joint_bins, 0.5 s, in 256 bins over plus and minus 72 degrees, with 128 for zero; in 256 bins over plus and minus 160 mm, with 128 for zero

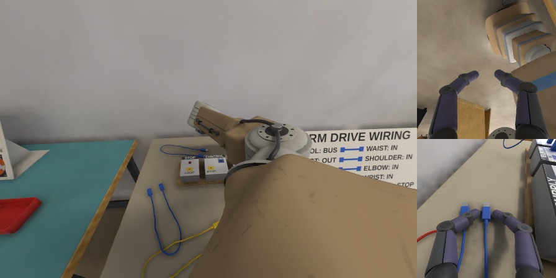R joints 80 33 132 96 -3 -2 15, -32 -770 836, -60 -61 -52, -71 70 0, 21, tips 0 -20 145, 0 18 146. L joints 145 41 -101 132 -84 58 -108, 213 261 1084, -22 3 -98, -30 -95 4, 28, tips 0 23 146, 0 -22 147. Torso joints 464. Base. Head -65 38. Camera 60 -80 1346, 33 -71 -62, -91 -42 0

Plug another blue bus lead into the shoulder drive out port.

127 128 129 127 128 128 128 0 128 136 127 128 120 126 128 128 128 128 128 128 128 58 128 128 128 128 128 128 128 128 128 128 128 128
